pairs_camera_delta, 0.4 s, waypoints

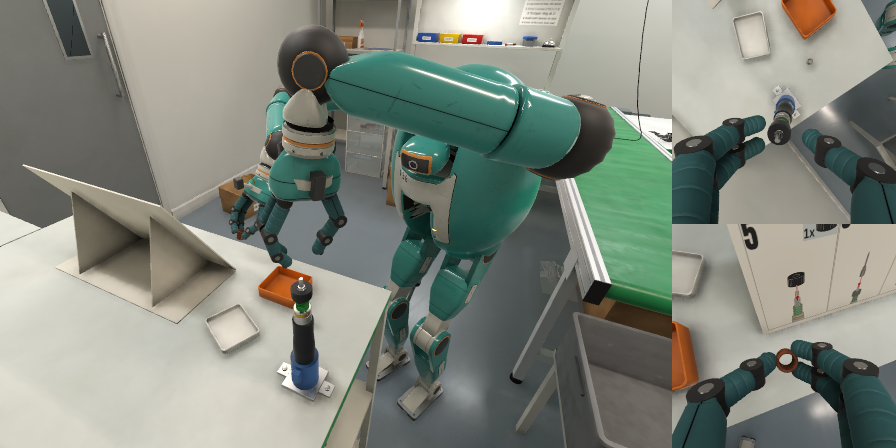R -240 18 831, -44 89 14, -74 -44 50, 12, tips 0 -15 145, 12 14 147, -12 14 147. L -49 35 455, -11 83 55, 90 -15 41, 34, tips 0 26 145, 12 -25 147, -12 -25 147. Base. Camera 551, 2 -85 -53

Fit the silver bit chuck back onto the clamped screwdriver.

R: position x=+0 y=+0 z=+0 grip=-12 thumb thumb_x=+0 thumb_y=+5 thumb_z=-2 index index_x=+0 index_y=-4 index_z=-2 middle middle_x=+0 middle_y=-4 middle_z=-1 | L: position x=+20 y=+22 z=+105 rotation rx=+8.7 ry=-26.7 rz=-3.4 grip=+2 thumb thumb_x=+0 thumb_y=+1 thumb_z=+0 index index_x=+0 index_y=-1 index_z=+0 middle middle_x=+0 middle_y=+0 middle_z=+0 | base forward=+0 left=+0 turn_left=+0.0
